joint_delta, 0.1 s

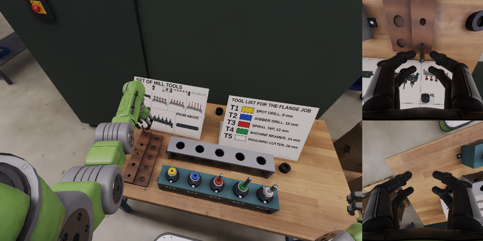R joints 52 -9 73 46 124 143 -2, 353 -543 240, 0 0 -100, 29 96 0, 40, tips 19 -28 147, 18 28 147, -18 28 146, -18 -28 146. L joints 15 38 22 22 30 -99 -74, 626 339 110, 0 0 -100, 0 100 0, 26, tips 19 21 147, 18 -21 147, -18 -21 147, -18 21 147. Torso joints 842. Base. Camera 108 15 882, 60 13 -79, 21 -98 0

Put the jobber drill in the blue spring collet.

R500500500500500500500501t500499499i500500500m500500500 L499519469493488526490496t500497499i500504499m500503499r500496499 B500500500
